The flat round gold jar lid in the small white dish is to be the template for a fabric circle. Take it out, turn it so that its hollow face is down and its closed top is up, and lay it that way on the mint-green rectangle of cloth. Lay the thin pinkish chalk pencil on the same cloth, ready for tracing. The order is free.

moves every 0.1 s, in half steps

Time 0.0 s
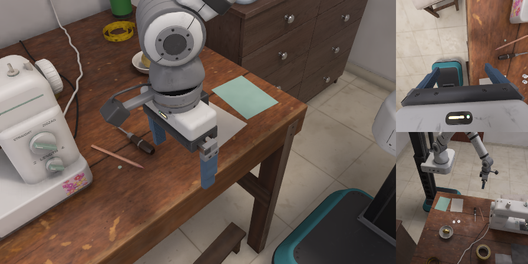C545 R491602336500600500433500575110e561485350

R500500500500500500460
R492504507499506502460
R479510519500518504460
R467518530500528504460
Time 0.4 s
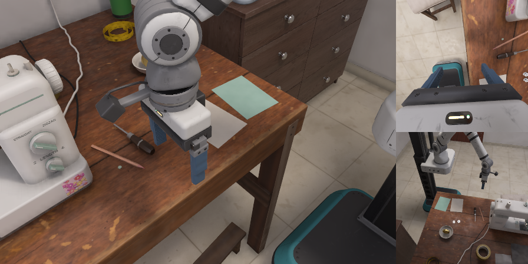C545 R488603338498600500440499580089e560485351

R458522537499534506460
R454524541499538506460
R453526543498540508460
R451526542498540508460
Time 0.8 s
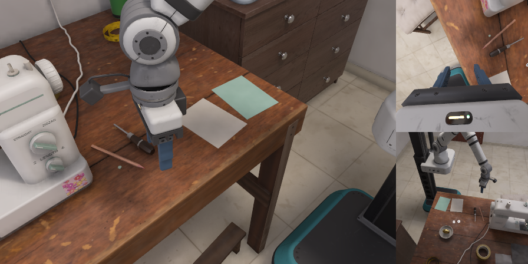C545 R479609346494600500463498593053e554490354

R453526543500540509463
R450524544500540509500
R453524543501540507500
R453524543499540506500
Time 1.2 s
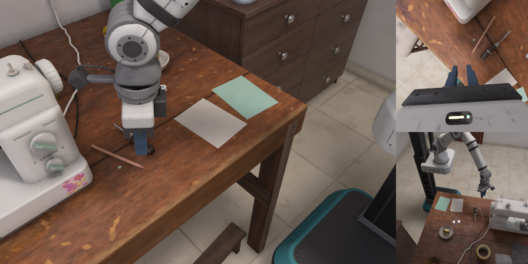C545 R470613354490599502487497599021e547496358

R453524543498540508500
R453526543500540509500
R453526543500540509500
R451526542500540509500
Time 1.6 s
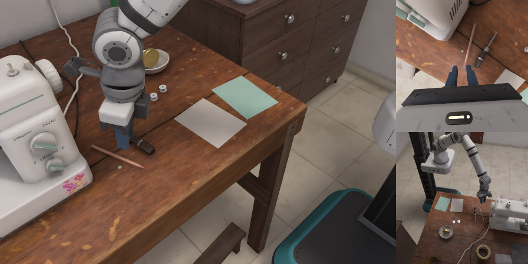C545 R459619364485599505520498598020e541503362

R452526545498540508500
R457538541499536506500
R461554536499532506500
R473558527500524504500
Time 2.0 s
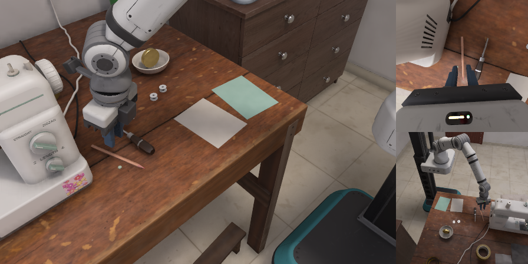C545 R451628372483598509543500590020e535512365

R486550515500512504500
R496532503501504503500
hold
hold
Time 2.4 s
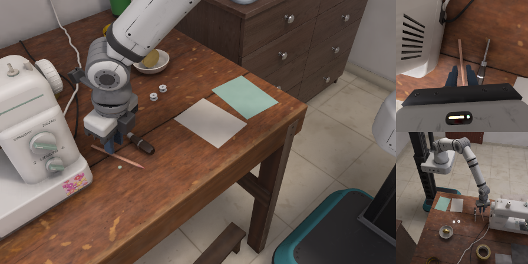C545 R449634373482598510547500589020e532518366

hold
hold
R500502500
R500512500
R503524499
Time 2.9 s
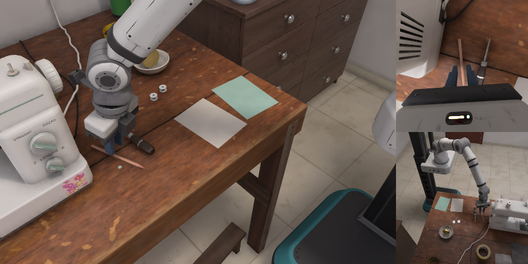C545 R450635373482598510546500589020e532518366

R503534499
R501536498
R500530500
R500520500
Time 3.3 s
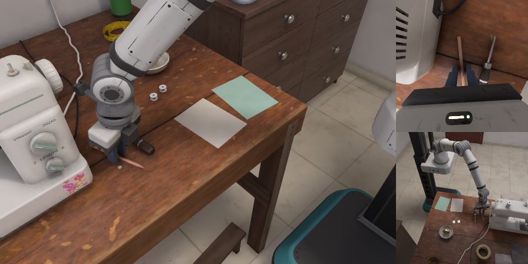C545 R450642373482598510546500589020e530522366

hold
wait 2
R500500500500500500480
hold
hold
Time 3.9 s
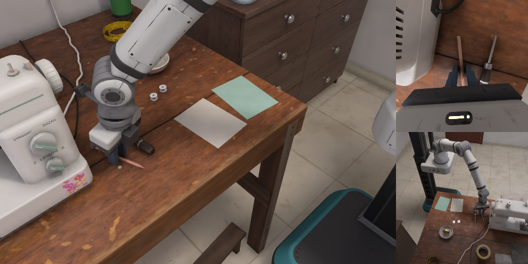C545 R450642373482598510546500589020e529523366

hold
hold
hold
R500492500
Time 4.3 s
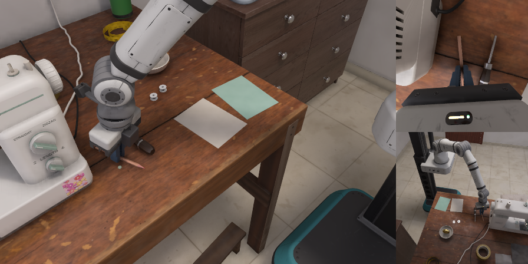C545 R450642373482598510546500589007e529523366

R502480501
R504464502
R510450507
R513448509
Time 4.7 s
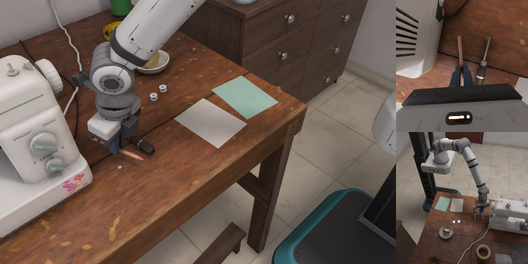C545 R451634374481598510546500589007e532518366

R515460510
R510478507
R504490505
hold
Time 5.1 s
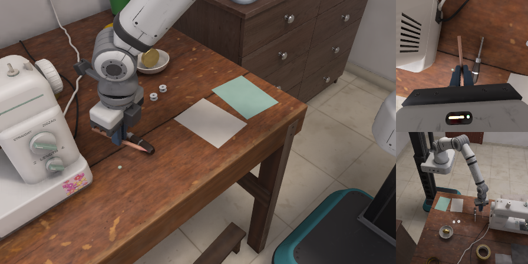C545 R453630375482598510546500589007e534513367

hold
hold
R515500510500504500500
R533500524500512500500
R558498541500520500500
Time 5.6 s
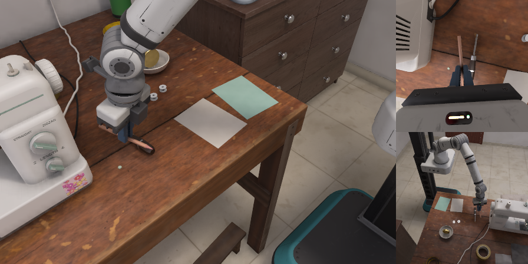C545 R456630377482598510550500587007e535512368

R575496555500526500500
R590496562500530500500
R597496566500532500500
R598498566501534498500
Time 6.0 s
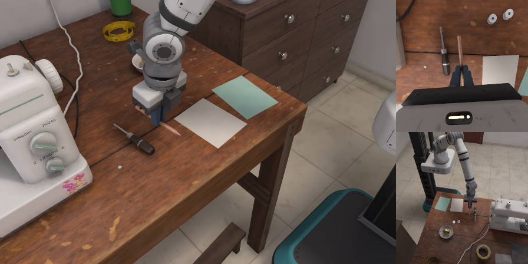C545 R473630389484598513566501575007e542502373

R598498566501534498500
R596498567501534498500
R596498567500532500500
R596498567498532499500
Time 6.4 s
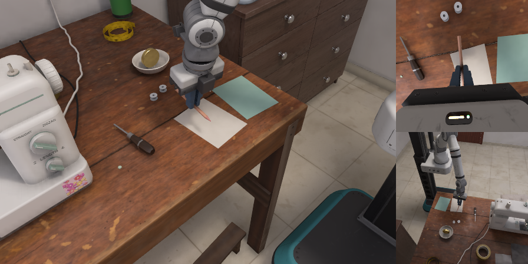C545 R495630404488598517583501555007e550495380

R598498566499532497500
R597496566501534498500
R595498565501534498500
R588508561500530500500
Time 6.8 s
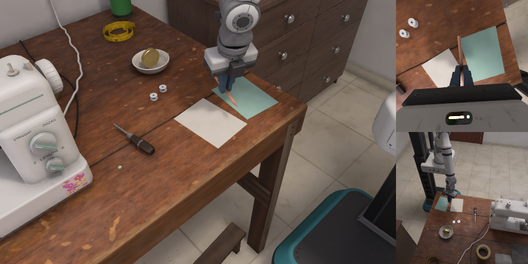C545 R515629417493598519594500534007e558490389

R576518553500526500500
R549540532501516498500
R520554513501508498500
R502552501
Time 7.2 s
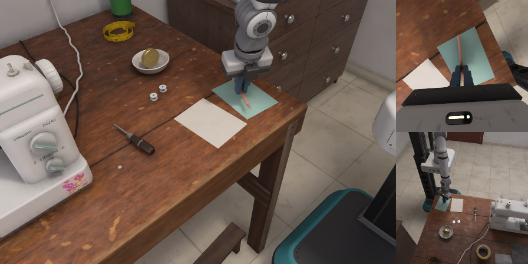C545 R523637423495598520597500525007e557494396

R500534500
R501514498
hold
hold
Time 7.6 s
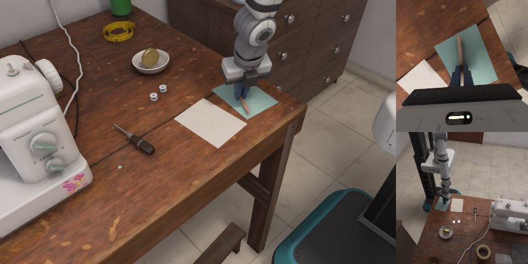C545 R523641423495598520597500525007e555497397

R500500500
hold
R496504500
R493506501500500500510
R495506502
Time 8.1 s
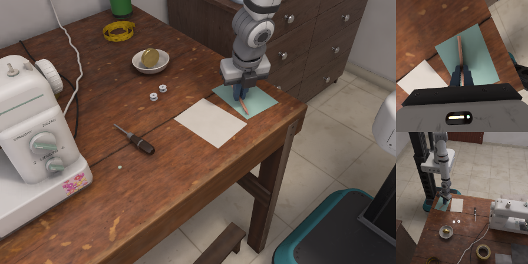C545 R523642423495598520597500525007e554498397

hold
R500500500
R500496500
R503482499
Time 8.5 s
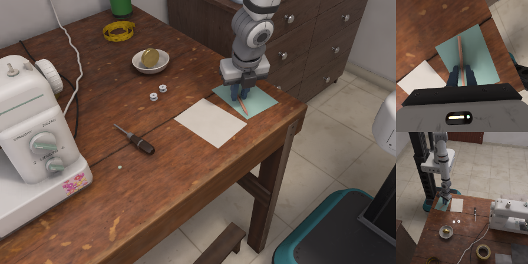C545 R522642423495598520597500525017e554498397

R504460500500500500540
R500430504502498501540
R486414511504496502540
R450432531509488505500
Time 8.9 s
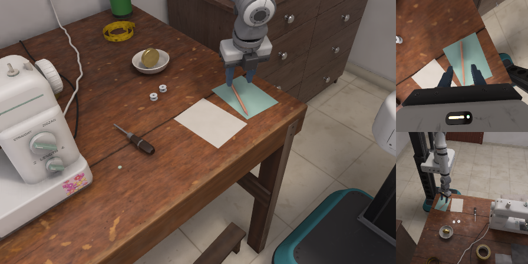C545 R521628425494597522596500527048e561489394

R414464548514480507500
R395490560518476509500
R390494560520476510500
R392494561519476512500
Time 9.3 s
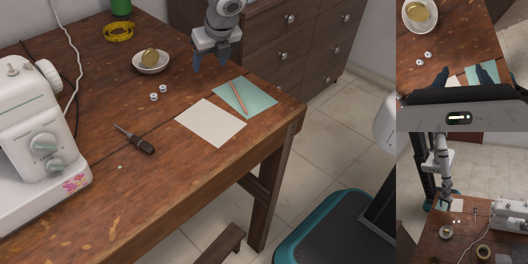C545 R500624436483593531591502542065e558493395

R391496563519474512500
R391496563520474510500
R390496560521476511500
R395494556519476512500
